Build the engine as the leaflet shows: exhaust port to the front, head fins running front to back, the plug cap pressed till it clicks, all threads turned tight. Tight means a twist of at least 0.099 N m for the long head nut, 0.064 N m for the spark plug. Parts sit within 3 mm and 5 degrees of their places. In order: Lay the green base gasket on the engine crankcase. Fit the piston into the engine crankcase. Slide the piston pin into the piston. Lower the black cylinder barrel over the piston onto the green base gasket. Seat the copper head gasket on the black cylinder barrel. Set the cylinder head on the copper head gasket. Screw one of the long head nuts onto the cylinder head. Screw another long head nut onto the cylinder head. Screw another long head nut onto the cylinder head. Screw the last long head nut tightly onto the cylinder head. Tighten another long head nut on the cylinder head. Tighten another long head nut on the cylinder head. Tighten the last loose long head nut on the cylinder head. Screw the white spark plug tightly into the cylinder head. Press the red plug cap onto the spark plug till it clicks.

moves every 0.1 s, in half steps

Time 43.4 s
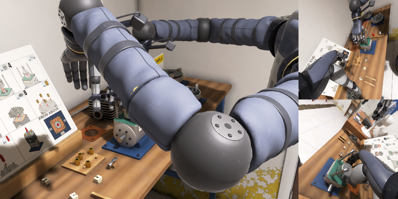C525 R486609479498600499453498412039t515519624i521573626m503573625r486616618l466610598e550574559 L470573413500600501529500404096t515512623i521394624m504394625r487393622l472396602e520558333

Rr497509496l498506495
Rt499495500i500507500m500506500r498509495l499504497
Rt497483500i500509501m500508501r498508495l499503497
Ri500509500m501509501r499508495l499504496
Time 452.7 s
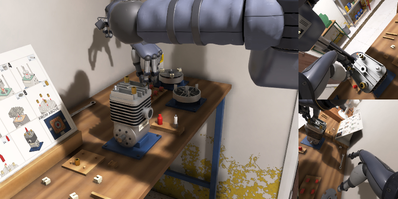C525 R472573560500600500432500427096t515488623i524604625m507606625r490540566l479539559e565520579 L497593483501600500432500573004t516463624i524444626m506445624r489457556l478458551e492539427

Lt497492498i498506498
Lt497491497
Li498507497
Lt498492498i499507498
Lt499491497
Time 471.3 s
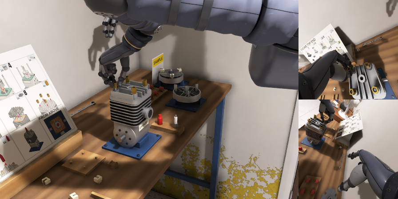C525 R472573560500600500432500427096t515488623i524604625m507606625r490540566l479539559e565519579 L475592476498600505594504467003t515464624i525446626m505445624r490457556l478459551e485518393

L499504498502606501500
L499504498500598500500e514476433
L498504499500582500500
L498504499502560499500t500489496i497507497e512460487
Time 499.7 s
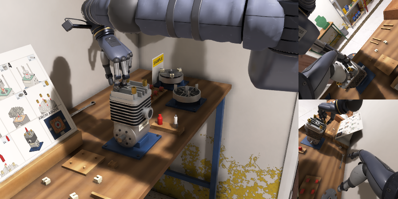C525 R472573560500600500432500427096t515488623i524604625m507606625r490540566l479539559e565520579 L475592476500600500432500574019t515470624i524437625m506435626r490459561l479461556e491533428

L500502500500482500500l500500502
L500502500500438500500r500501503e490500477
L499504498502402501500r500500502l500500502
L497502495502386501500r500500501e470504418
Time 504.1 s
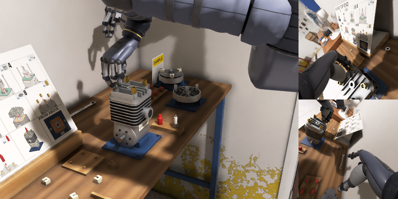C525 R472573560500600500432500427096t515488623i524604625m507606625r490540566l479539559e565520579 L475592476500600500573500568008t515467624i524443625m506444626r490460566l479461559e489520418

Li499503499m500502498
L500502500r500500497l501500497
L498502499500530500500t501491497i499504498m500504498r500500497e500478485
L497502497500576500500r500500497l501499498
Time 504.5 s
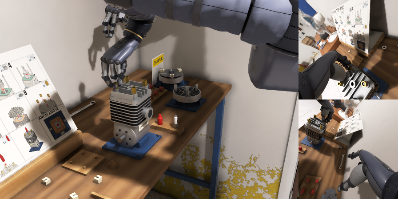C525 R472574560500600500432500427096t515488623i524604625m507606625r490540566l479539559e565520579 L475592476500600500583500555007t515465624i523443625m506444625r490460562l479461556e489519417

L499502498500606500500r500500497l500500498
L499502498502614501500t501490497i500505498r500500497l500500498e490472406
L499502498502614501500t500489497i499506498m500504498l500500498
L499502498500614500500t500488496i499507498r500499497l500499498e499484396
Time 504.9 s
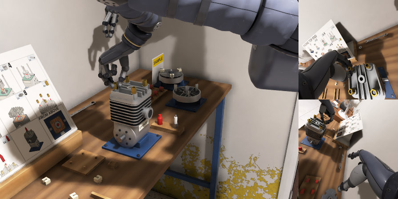C525 R472573560500600500432500427096t515488623i524604625m507606625r490540566l479539559e565520579 L475592475500600500597500475006t516464624i524442625m506445625r490460559l479460553e487514398

L498502499500610500500l500499498
L498502499500602500500e508490417
L501502498501592498500e512478447
L501502498501574498500i498508497r500499499l500499499e513468475
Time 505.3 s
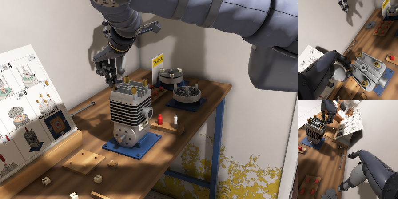C525 R472573560500600500432500427096t515488623i524604625m507606625r490540566l479539559e565520579 L475592475500600499555499417005t515463624i524441626m506445625r490459557l478459552e488512383

L500502500502560499500
L500502500502552499500
L498502499502550501500t501490497r499499499
L500502500500554500500e490556477
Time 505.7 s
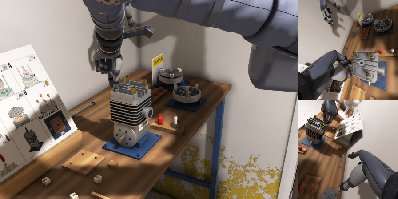C525 R472573560500600500432500427096t515488623i524604625m507606625r490540566l479539559e565520579 L475592475500600500519500402005t515464624i524442625m506445625r490458556l478459551e488511380

L500500500500558500500e485596469
L500502500500560500500t501491497m500502499r500499500e488602482
L500502500500562500500t501493498i499506498m500501500e491598502
L500502500500578500500e495594526
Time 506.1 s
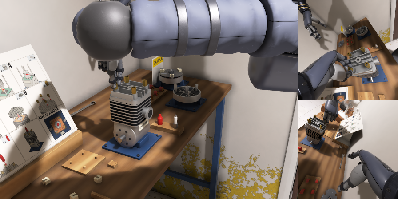C525 R472573560500600500432500427096t515488623i524604625m507606625r490540566l479539559e565520579 L475592476500600500473500404006t515464624i524441625m506445625r490457556l478458551e486532377

L498502499500598500500t500493498
L498504499500610500500i499507498m500502499
L500502500499616502500t500492497i499508497m500503498
L500502500499616502500t500491497e502490616
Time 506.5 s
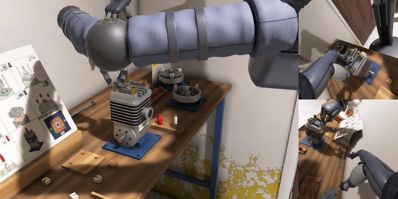C525 R472574560500600500432500427096t515488623i524604625m507606625r490540566l479539559e565520579 L475592476500600500412500453005t515464624i524442625m506445625r490457556l478458551e485542394

L500502500500616500500t501490497i498509497m500504498e509474620
L501502498499616502500m500503499
L501502498499616502500
L501502498498616501500e526476588
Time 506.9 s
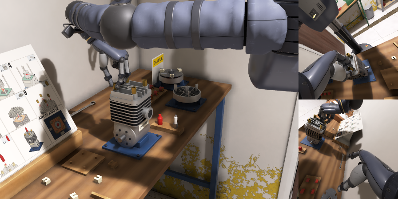C525 R472573560500600500432500427096t515488623i524604625m507606625r490540566l479539559e565520579 L475592476500600501407500537005t515464624i524443625m506445625r490457556l478458551e488539418

Re500498500 L501502498498612501500e523454568
L499502498498576499500
L499502498500532500500
hold
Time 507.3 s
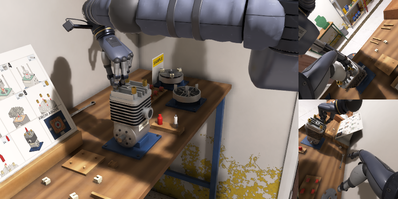C525 R473573560500600500432500427096t515488623i524604625m507606625r490540566l479539559e565520579 L475592476500600500433500574005t515464624i524443625m506445625r490457556l478458551e491534428

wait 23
Lt501489496m500502499
hold
hold
Lt501492498i498506498m500501500
Lt500498500i499502500
Lt500501500i500499500m500499500
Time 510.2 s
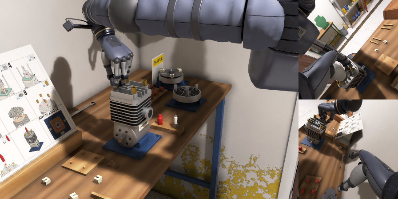C525 R472573560500600500432500427096t515488623i524604625m507606625r490540566l479539559e565520579 L475592476500600500433500574006t515465624i524442626m506445625r490457556l478458551e491534427

Lt500502500i500498500m500498500
Lt500503500i500497500m500496500
Lt500504500i500495500m500494500
Lm500493500r500500503l500501501
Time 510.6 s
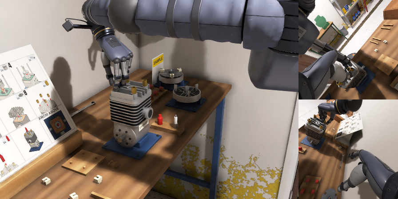C525 R472573560500600500432500427096t515488623i524604625m507606625r490540566l479539559e565520579 L475592476500600500432500574015t515469624i524438626m506439625r490457556l478458551e491534427

Lr500501504l501502505
Lm500498500r500502507l500501504
Ll500501503
L500502500500488500500r500500503l501502503
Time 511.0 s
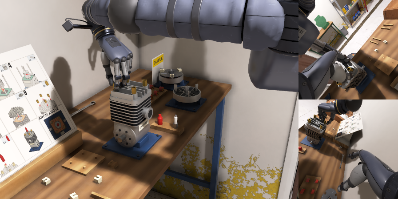C525 R472573560500600500432500427096t515488623i524604625m507606625r490540566l479539559e565520579 L475592476500600500432500573019t515470624i524436626m506436625r490459563l478460556e491534427

L500502500500448500500r500500502l501501503e490498483
L499502498500408500500r500500502
L497502497500388500500e474508429
L499502498502384499500r500501501l500500501
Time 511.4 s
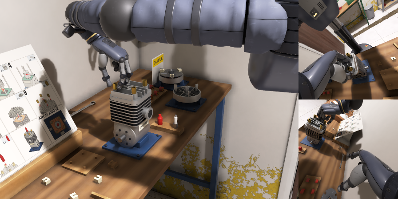C525 R472574560500600500432500427096t515488623i524604625m507606625r490540566l479539559e565521579 L474593476499600499401499515019t515470624i524436626m506436625r490459565l479461558e488535419

L501500498502384499500r500501501l500500501e474500389
L501500496501384498500l500500501
Re500496500 L501500496500384500500e491484378
L502502499502386501500
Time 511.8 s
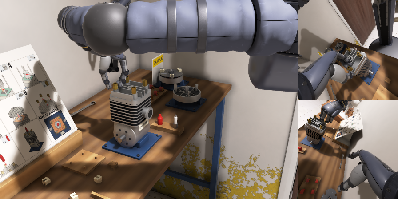C525 R472573560500600500432500427096t515488623i524604625m507606625r490540566l479539559e565521579 L474592475499600499424499435019t515470624i524436626m506436625r490460566l478461559e484535395

Re500498500 L502500499502392501500e506464400
L502500499502398501500
L502500501504414501500e512438449
L504500501504432499500e512426478
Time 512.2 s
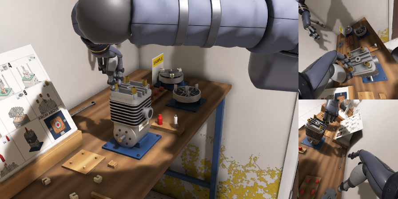C525 R472573560500600500432500427096t515488623i524604625m507606625r490540566l479539559e565521579 L475592475500600500484500401019t515470624i524436626m506436625r490460566l478461559e486526379

L502500501502442499500
L502502501500446500500
L502502501498448499500
L502502499498450499500e513444522
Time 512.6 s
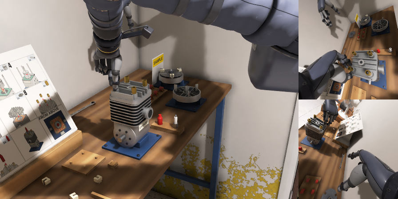C525 R472573560500600500432500427096t515488623i524604625m507606625r490540566l479539559e565521579 L475592475500600499523499403019t515470624i524436626m506436625r490460566l478461559e489509381

L502502499500452500500e503490505
L502504501500452500500e494522492
L498502499500452500500e491532494
L498502499500438500500
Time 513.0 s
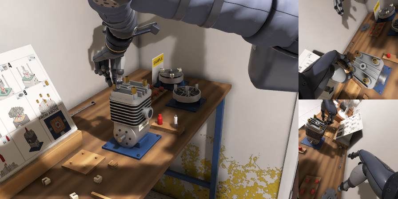C525 R472573560500600500432500427096t515488623i524604625m507606625r490540566l479539559e565521579 L475592475500600499556499417019t515470624i524436626m506436625r490460566l478461559e488512381

L499502502502418501500
L503502505502404501500e493504558
L501502502500394500500
L501502502498386499500e501498604
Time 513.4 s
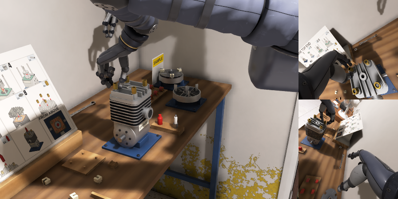C525 R472573560500600500432500427096t515488623i524604625m507606625r490540566l479539559e565521579 L475592475501600501597500476019t515470624i524436626m506436625r490460566l478461559e486515392

L501504502498384499500
L501502502498384501500e510514602
L502502501498384499500
L502502501498402499500
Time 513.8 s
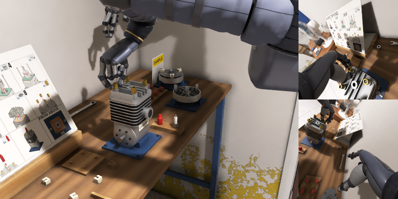C525 R472573560500600500432500427096t515488623i524604625m507606625r490540566l479539559e565521579 L475592476500600501582500557019t515470624i524436626m506436625r490460566l478461559e488519413

L502504501498446499500e509506536
hold
hold
hold
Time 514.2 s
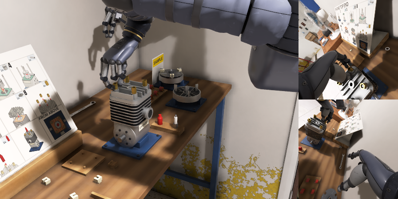C525 R472573560500600500432500427096t515488623i524604625m507606625r490540566l479539559e565521579 L475592476500600500573500568019t515470624i524436626m506436625r490460566l478461559e489520418

hold
Lt500495500i500506500m500505500
hold
Li500507499m500505500
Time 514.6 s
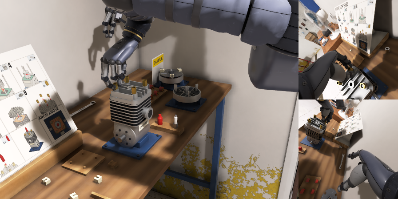C525 R472573560500600500432500427096t515488623i524604625m507606625r490540566l479539559e565521579 L475592476500600500573500568011t515467624i524441626m506440625r490460566l478461559e489520418

Lt500501500i500507499m500505500
L501502498t500501500m500505500
Li499500500m500502500
Lt500493498i499501499m500501499r500500499
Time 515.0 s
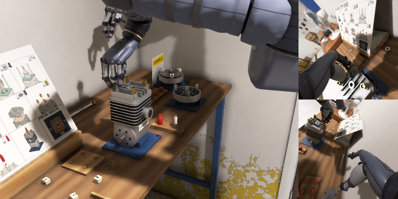C525 R472573560500600500432500427096t515488623i524604625m507606625r490540566l479539559e565521579 L475592476500600500573500568009t515468625i524444625m506444626r490460566l478461559e489520418

Lt501488497i499503499m500502498r500500497l501499498
L502502501500510500500t501485496i499506498m500504498
L501502498500552500500t501487496m500505497r500500497l501499497
L499502498501592498500i498507497m500506497r500500497
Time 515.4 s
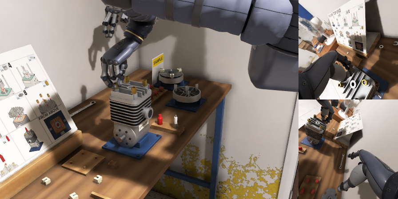C525 R472574560500600500432500427096t515488623i524604625m507606625r490540566l479539559e565521579 L475592476500600500588500547006t516464624i524444625m506443625r490460563l479460556e488519415

L499502496501610498500m500507497r500500497l500500498e490468414
L501502496502614501500r500500497l500500498
L501502498502616501500e497480396
L501500498500614500500t500488496r500499497l500499498
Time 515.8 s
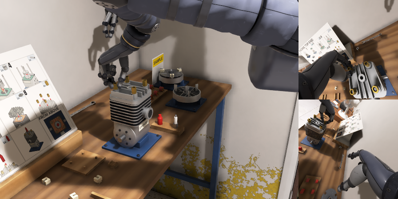C525 R472573560500600500432500427096t515488623i524604625m507606625r490540566l479539559e565521579 L475592476500600500594499465006t516464624i524444625m507443625r490460560l479460554e486514395

L501502496500606500500e505492410
L501502496502600501500r500499498l500499498
L501502498502584499500e513472460
L501502498501566498500t499489497m499507497r500499498l500499498
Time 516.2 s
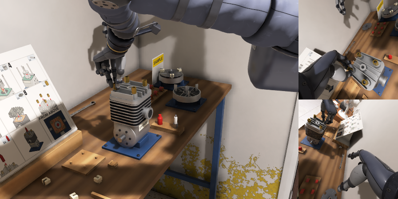C525 R472574560500600500432500427096t515488623i524604625m507606625r490540566l479539559e565521579 L475592475500600500550500414006t516464624i524444625m507443625r490459557l478459552e488512381

L501502498500554500500
L499502498500550500500
L499502498501552498500r499498499e494532482
L498502499502556499500e489574472
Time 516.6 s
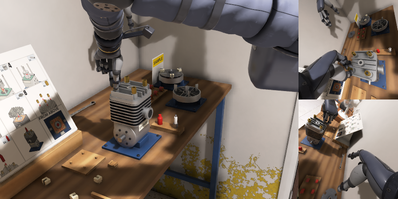C525 R472573560500600500432500427096t515488623i524604625m507606625r490540566l479539559e565521579 L475592476500600499513499401006t515464624i524444625m506443625r490457556l478458551e488513379

L498502499502558499500e488598476
L499500498500560500500e491604487
L498502499500568500500e492598514
Re500494500 L498502499500588500500e492582544
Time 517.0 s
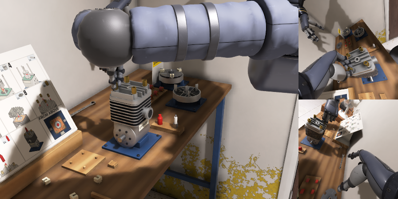C525 R473574560500600500432500427096t515488623i524604625m507606625r490540566l479539559e565521579 L475593475500600500465500406005t515464624i524444625m506443625r490457555l478458551e486535378

L498502499499604502500
L498504499500612500500
L498502499500616500500e499498613
L498502499499616502500e502476623
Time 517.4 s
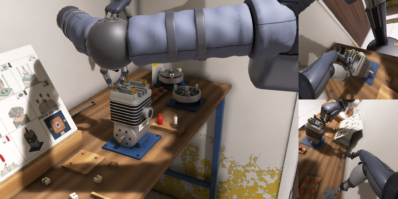C525 R472573560500600500432500427096t515488623i524604625m507606625r490540566l479539559e565520579 L475592476500600501407501463005t515464624i524444625m506442626r490457555l478458551e485542397

L500502500499616502500
L500502500499616502500e522480611
L500502500498616501500
L500502500498616501500e525462583
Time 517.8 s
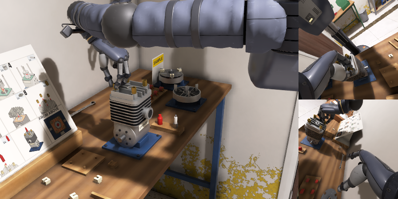C525 R472573560500600500432500427096t515488623i524604625m507606625r490540566l479539559e565520579 L475593476501600501411500546005t515464624i524445625m506443625r490457555l478458551e489539420

Re498500499 L500502500498598501500e518454557
L500500500498554501500i499505499
L500502500499518502500
hold
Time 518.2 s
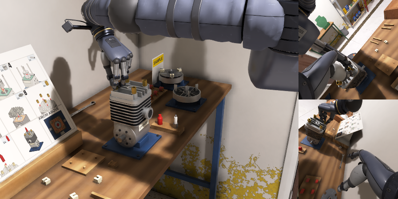C525 R472573560500600500432500427096t515488623i524604625m507606625r490540566l479539559e565520579 L475592476501600500432500574005t515464624i524445625m506443625r490457555l478458551e491534428

hold
hold
hold
hold
hold
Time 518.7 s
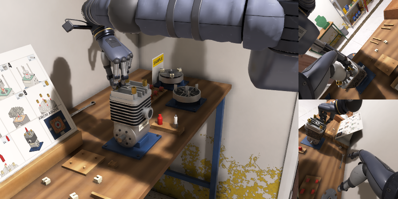C525 R472573560500600500432500427096t515488623i524604625m507606625r490540566l479539559e565520579 L475592476500600500432500573005t515464624i524445625m506443625r490457555l478458551e491533428

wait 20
Lt499489496
hold
Lt499494498i500502499m500504498
Lt501500500i500499500m500501500
Lt501501500i500498500m500499500
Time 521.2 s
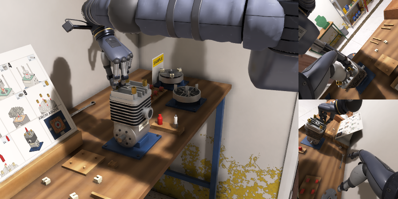C525 R472573560500600500432500427096t515488623i524604625m507606625r490540566l479539559e565520579 L475592476500600500432500573007t515465624i524445625m506442626r490457555l478458551e491534428

Lt500503500i500497500m500497500
Lt500504500i500496500m500496500
Lt500505500i500493500m500494500r500501502l500501501
Lt500503500m500496500r501504504l501503503
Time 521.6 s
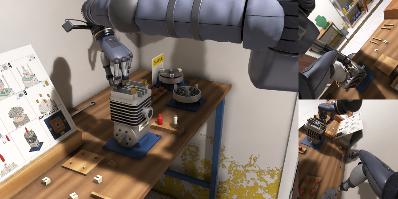C525 R472573560500600500432500427096t515488623i524604625m507606625r490540566l479539559e565520579 L475592476500600500432500573016t515469624i524440625m506438626r490457556l478458551e491533428

Lt500501500r500501505l500501504
Li500499500r500501503l501501503
Lr500500506l501501505
L501502498500476500500m500501500
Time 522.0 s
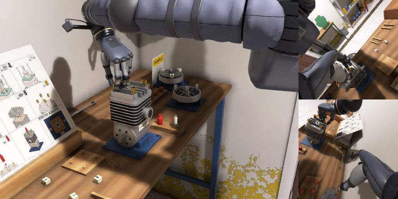C525 R472573560500600500432500427096t515488623i524604625m507606625r490540566l479539559e565520579 L475592476500600500432500573020t515471624i524436625m506436626r490459561l479461556e491533428

L501502498500432500500r500500504l500500504
L499502498500402500500r500500502e479508449
L497502497502392501500
L499500498502392501500e474496402
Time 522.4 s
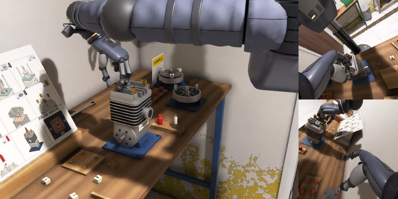C525 R472574560500600500432500427096t515488623i524604625m507606625r490540566l479539559e565521579 L475593476499600500402499520019t515470625i524436625m506437626r490460566l478461559e488536417

L501500498502392499500
L502500499501390498500e485494386
L502502499500390500500
L501500498502392501500e499478388
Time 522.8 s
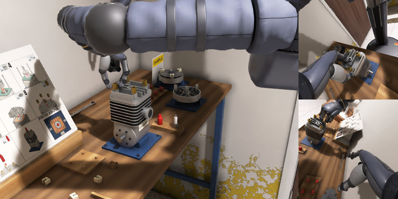C525 R472574560500600500432500427096t515488623i524604625m507606625r490540566l479539559e565520579 L475593476500600499418499443019t515470624i524436625m506437626r490460566l478461560e484535394

L501500498502392501500
L502500499502398501500e510448424
L504500501502414501500e512424454
L502502501502424501500
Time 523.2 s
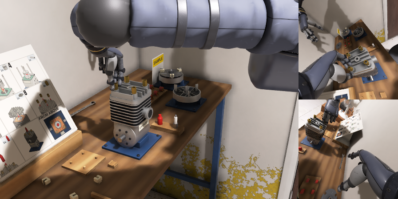C525 R472573560500600500432500427096t515488623i524604625m507606625r490540566l479539559e565520579 L475592475500600499478499403019t515470625i524436625m506437626r490460566l478461560e486525379

L502502501502432501500
L502502501502442501500e518408519
L502502501500450500500
L502502499499452498500e514444524
